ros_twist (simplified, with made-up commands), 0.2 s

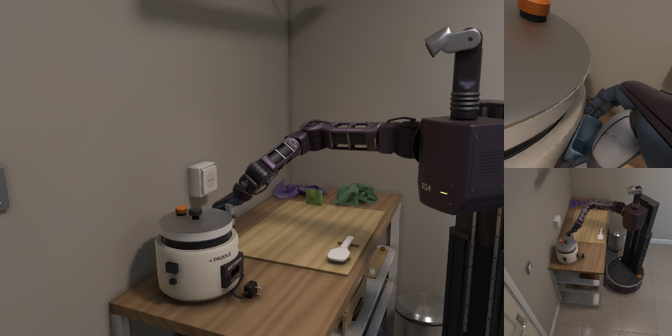R 598 -343 125, 25 25 -94, 70 -72 -1, 59, tips 13 3 105, 20 74 105, 6 74 106, -9 35 48, -19 35 44. Base. Camera 885 843 588, -31 -93 -22, -95 32 -3

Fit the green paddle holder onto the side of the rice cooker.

twist: {linear: {x: 0.000, y: 0.000, z: 0.000}, angular: {x: 0.00, y: 0.00, z: 0.00}}
gripper: {position: 0.063}
thumb: {thumb_x: 0.000, thumb_y: 0.008, thumb_z: 0.000}
index: {index_x: 0.000, index_y: 0.000, index_z: 0.000}
middle: {middle_x: 0.000, middle_y: 0.000, middle_z: 0.000}
ring: {ring_x: 0.000, ring_y: -0.002, ring_z: 0.014}
little: {little_x: 0.002, little_y: -0.003, little_z: 0.007}
cmd_vel: {linear: {x: 0.000, y: 0.000}, angular: {z: 0.00}}
